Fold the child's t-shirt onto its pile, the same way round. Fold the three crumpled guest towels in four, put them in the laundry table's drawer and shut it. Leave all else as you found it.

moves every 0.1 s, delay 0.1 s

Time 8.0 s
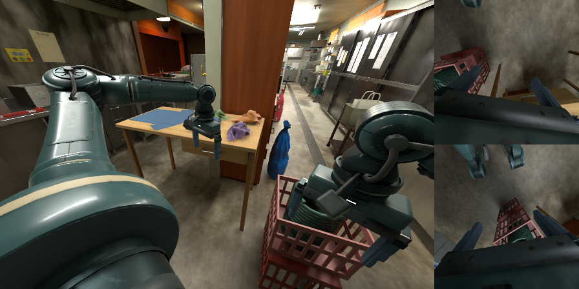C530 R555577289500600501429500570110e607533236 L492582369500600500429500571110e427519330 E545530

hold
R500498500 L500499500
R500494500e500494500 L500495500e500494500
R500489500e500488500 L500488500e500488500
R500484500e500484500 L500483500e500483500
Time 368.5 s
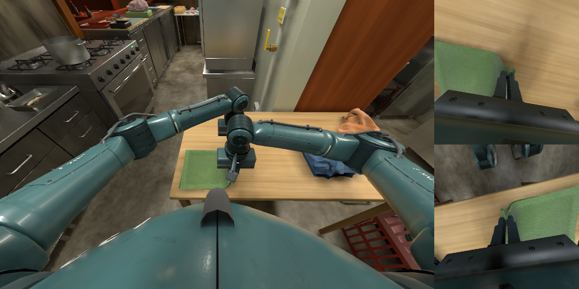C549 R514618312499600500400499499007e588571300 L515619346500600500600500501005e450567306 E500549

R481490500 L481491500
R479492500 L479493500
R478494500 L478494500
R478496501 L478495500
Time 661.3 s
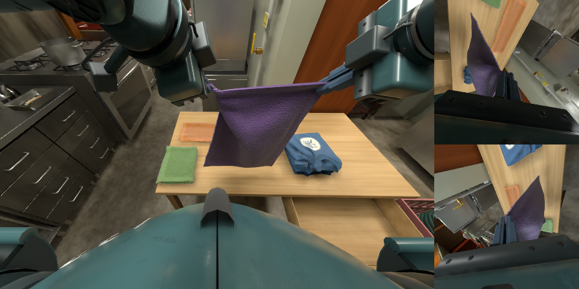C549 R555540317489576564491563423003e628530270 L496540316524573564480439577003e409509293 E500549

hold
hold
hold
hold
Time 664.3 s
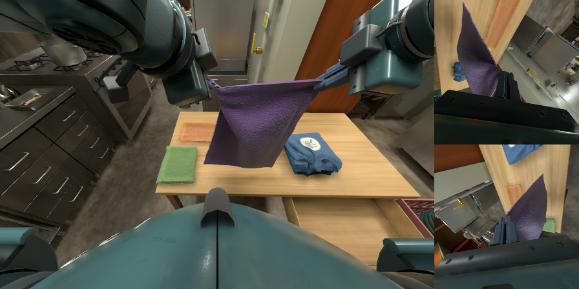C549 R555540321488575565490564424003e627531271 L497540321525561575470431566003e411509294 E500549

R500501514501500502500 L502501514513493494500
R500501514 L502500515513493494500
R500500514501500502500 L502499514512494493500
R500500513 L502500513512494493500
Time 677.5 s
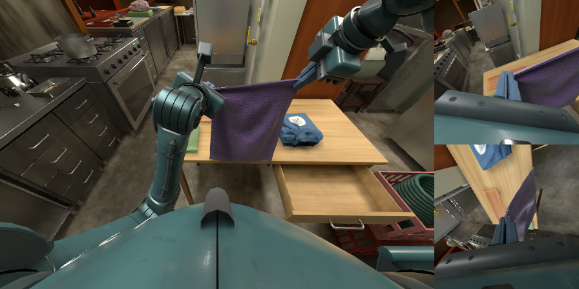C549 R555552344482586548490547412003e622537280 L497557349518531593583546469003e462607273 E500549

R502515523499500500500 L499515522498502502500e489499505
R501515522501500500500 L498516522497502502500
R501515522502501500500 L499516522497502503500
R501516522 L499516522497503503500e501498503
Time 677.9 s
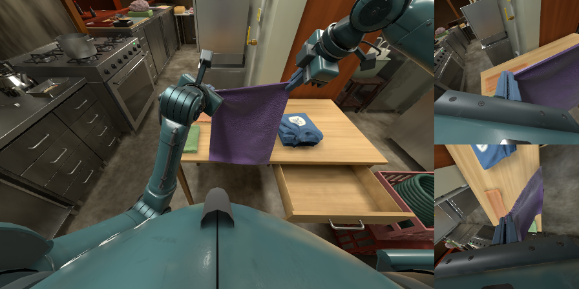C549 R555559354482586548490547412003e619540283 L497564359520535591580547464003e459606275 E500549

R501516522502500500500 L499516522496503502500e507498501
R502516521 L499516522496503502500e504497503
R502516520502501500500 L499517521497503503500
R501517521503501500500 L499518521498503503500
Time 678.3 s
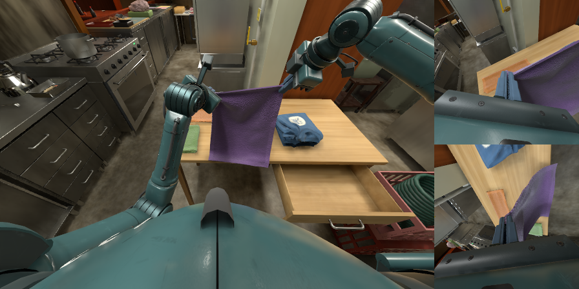C549 R556566363482585550490549413003e617543286 L497571368524541588577548457003e460605276 E500549

R501518521504501500500 L499518521498502503500
R501519519504501500500 L499519520498502503500
R501518518504501500500 L499519519498503503500
R501518518504501500500 L499518518497503503500
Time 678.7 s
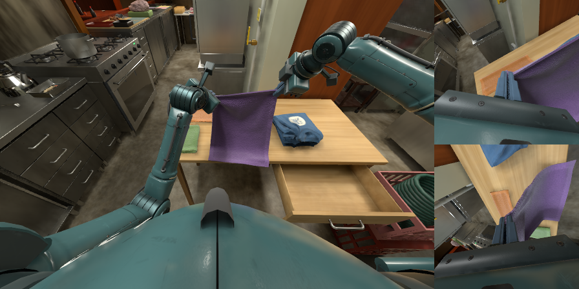C549 R556574371482582554489553416003e615547288 L497579377526544586573549453003e458604278 E500549

R501518519504501500500e495505504 L498519518497503503500e492495509
R501518518504501500500 L499519518498503503500e491495508
R501517517504501500500 L499518517498502502500
R502517516503501500500 L499518516498502502500
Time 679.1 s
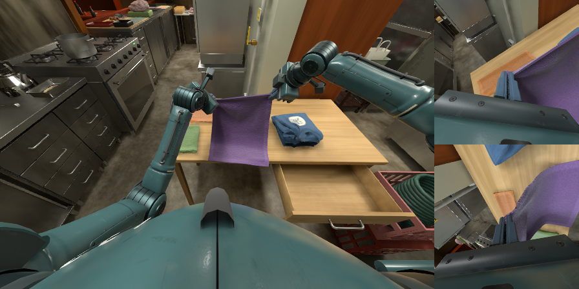C549 R555582379483579559488557419003e612550290 L497588385528548583570549448003e456602281 E500549

R501517516503501500500 L499517516
R501516515504501500500 L499516516499501500500
R501516514504501500500 L499516514498501500500
R502514514503501500500 L499515513498501501500
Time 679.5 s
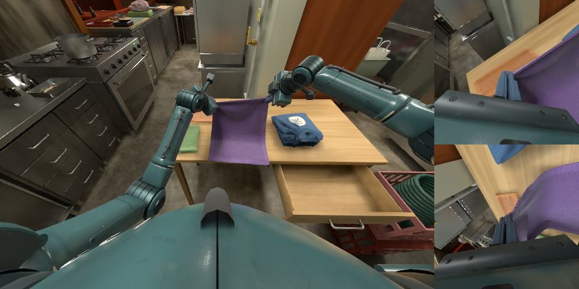C549 R555590386483577562487561422003e610554292 L496595391530550581568548445003e455600284 E500549

R501514513503501499500 L499515513
R501514512503501499500 L499515512499500501500
R501512511503500500500 L499513511498501500500
R501511510503500500500 L499511511
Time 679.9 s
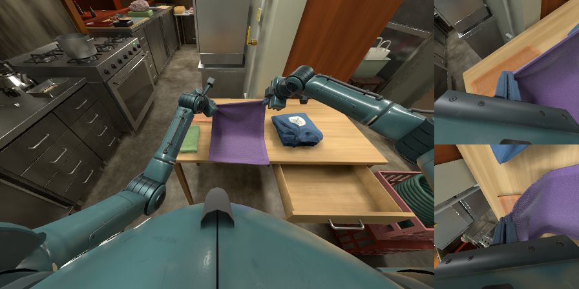C549 R555596391484575565487563424003e607557294 L496601396530552580567547443003e455598286 E500549

R502510509503501500500 L499511509
R501509508 L499509507499500501500
R501505504 L499505505
hold
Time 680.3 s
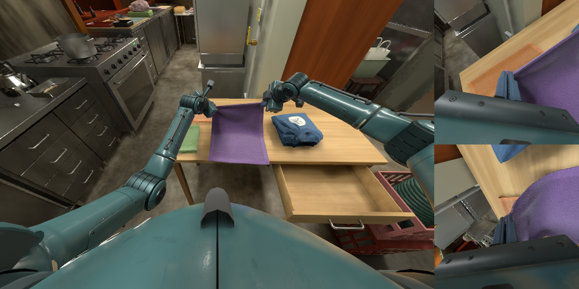C549 R555600394484573566486565425003e605559294 L496605400531553579567547443003e456596288 E500549

R502500500
hold
R502499501
hold
hold
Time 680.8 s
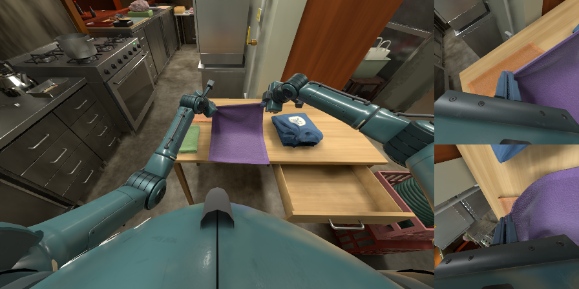C549 R555600394484573566486565425003e605559294 L496605400531553579567547443003e456596288 E500549

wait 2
R502499495502501500500 L501500495500500500500
R503500490 L501501491e497506495
R504500488503500500500 L502501488499499499500e497508493
R504501487503500500500 L501501488
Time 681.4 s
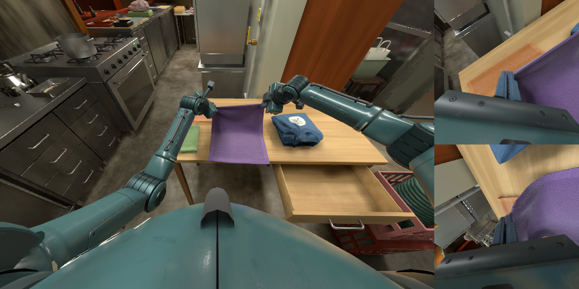C549 R556600392485572568486566427003e608560292 L497605397531553579568546443003e455598286 E500549

R503502485503501500500 L501502487499499499500
R503502484503501500500 L501502486499499499500
R503503483504501500500 L502502484499499498500
R503504483504501500500 L502503484499499498500
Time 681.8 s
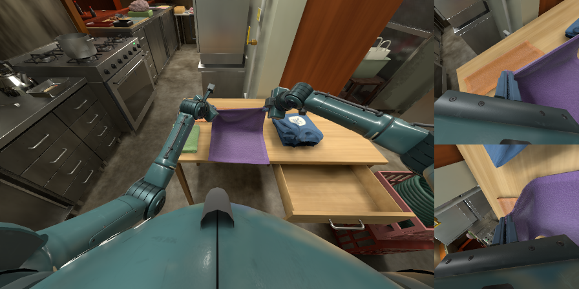C549 R557601385485569571486570430003e613561287 L498606391531553579570544443003e456602281 E500549

R503504482504501500500 L501504484499498498500
R503505482504501500500 L501504483
R502507481503501500500 L501505482499499499500
R502508481502501500500 L501506482500499499500e497510485
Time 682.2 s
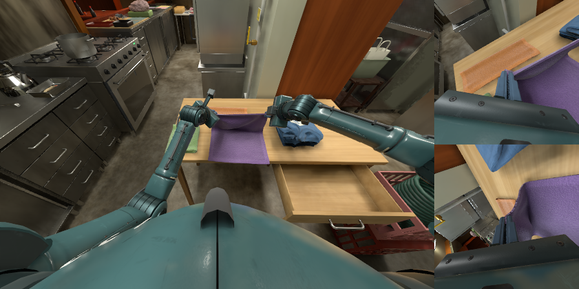C549 R558603377486565575485573434003e618564281 L498607383531553579572542444003e457607274 E500549

R502510481502501500500 L501508482501499500500
R501511481503501500500 L501509483
R501512481503501500500e508503487 L501511483501499500500
R501513481503500500500 L501512483
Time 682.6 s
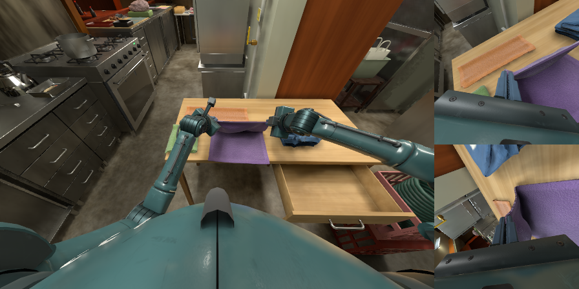C549 R558608368487562577484576437003e621566275 L499611376530552580573542446003e456611266 E500549

R501515481503500500500 L500513483501500500500
R501515482 L500513483502499500500
R501515484502501500500 L500513484e492508484
R501515485503501501500 L500513485501499500500e490507486
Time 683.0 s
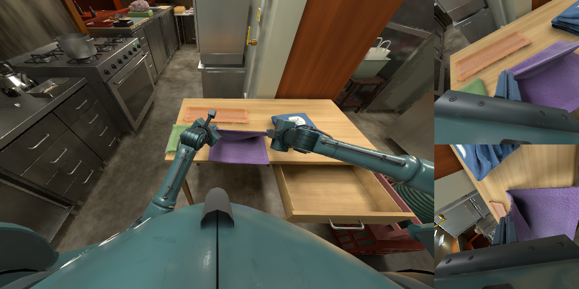C549 R559615360487559580484578439003e623569270 L499617368529550582573543448003e454615258 E500549

R501515486 L500514486501500501500e493506486
R501515486502500500500 L500513487501500501500e491504487
R500516487503501499500 L500514488501500501500e492504487
R500515487 L499514489502500501500e494504486
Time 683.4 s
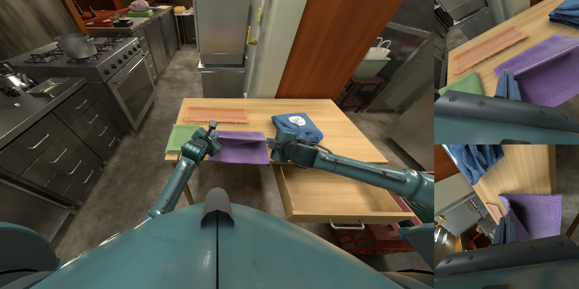C549 R559622354488556582483580442003e624573266 L499623362528549583573545449003e451617252 E500549

R500515488502500500500 L500514489502500501500e492503488
R501515490502500500500 L500513489e493502490
R501515490502501500500 L500513490501500501500e496502490
R500514491502501500500 L500513492e494502492
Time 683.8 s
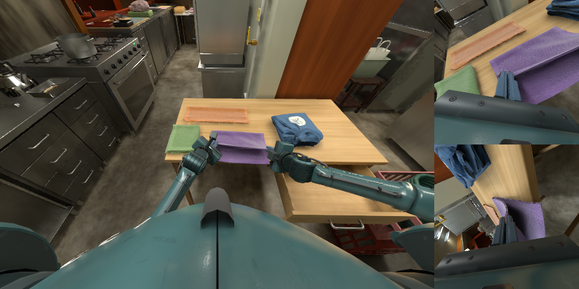C549 R559628349488554583483582445003e624576262 L499629357528547584572547450003e448619246 E500549

R500513492 L499512493501500501500e495501493
R500512493501500500500 L499511493501500501500e498501492
R501511494502500500500 L500510494501500501500e500501492
R501510495 L500509495e500501494
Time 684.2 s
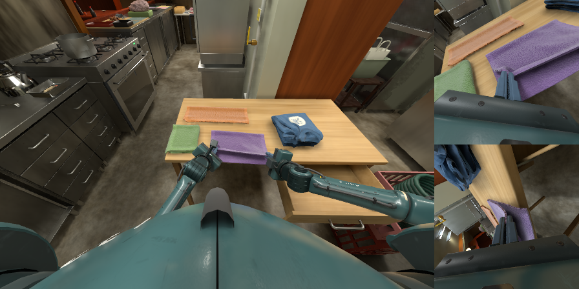C549 R559634346489552585483583447003e623579260 L499634354527546584572549450003e447619243 E500549

R500505497 L500505497
hold
R500500500
hold
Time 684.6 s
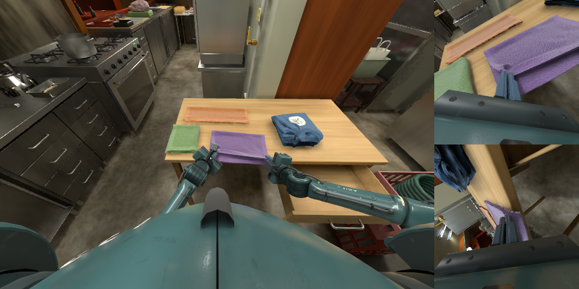C549 R559636345489552585483583447003e623580260 L500636353527546585572549450003e447619242 E500549

hold
L499500499500500501500
R500500499 L499501497
L499501495501500501500
R500501498 L500501495501500501500
L500501495501500501500e496500498
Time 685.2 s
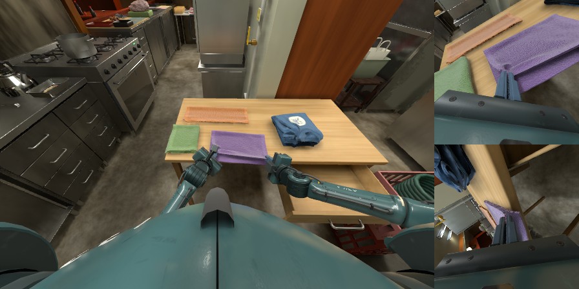C549 R559636345489552585483583447003e623580259 L499636351526546585571550451003e447619240 E500549

R500500499 L500500495501500502500e493500500
R500500499 L499500496e495500499
L499500497e499500498
R500500499 L500501498e500500498
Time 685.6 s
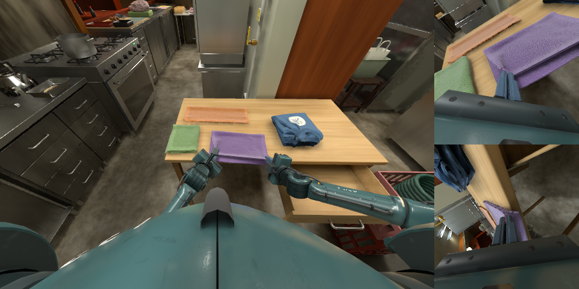C549 R559637344489552585483583447003e623580259 L499636349526545585570552451003e445620239 E500549

hold
hold
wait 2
R500499501500500500510 L499499501500501501510e502501499
R501498501 L498499501500501501512e503501498
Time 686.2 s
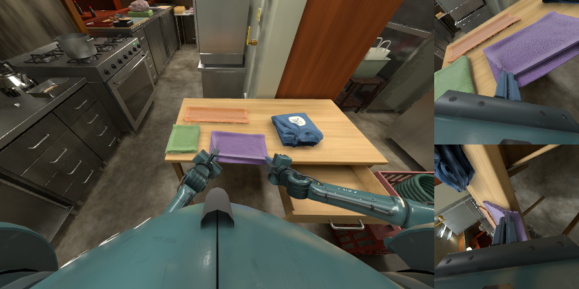C549 R559637344489552585483583447003e623580259 L499636349526546585570552451003e445620239 E500549

R501498501 L497499501
R500497502501500501507 L498498501500500500507
L498498502
R500498501 L498498502
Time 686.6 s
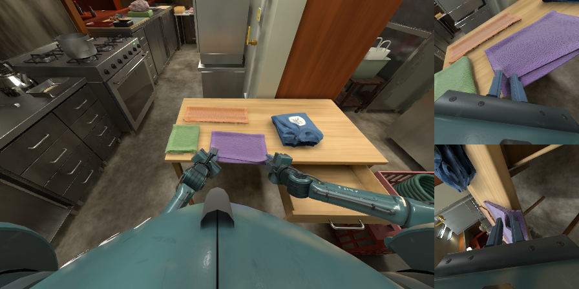C549 R559636345489551585482583448020e623579259 L498635349526546585569552450022e445620239 E500549

hold
hold
hold
hold
R501499498 L499499497
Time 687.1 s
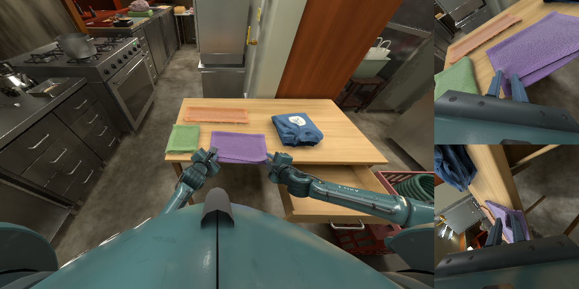C549 R559635345489551585482583448020e623579259 L498635350526546585569553450022e445620239 E500549

R501497495 L498497495
R501494493 L498495493
R501493492 L498494492
R501492491 L497493491
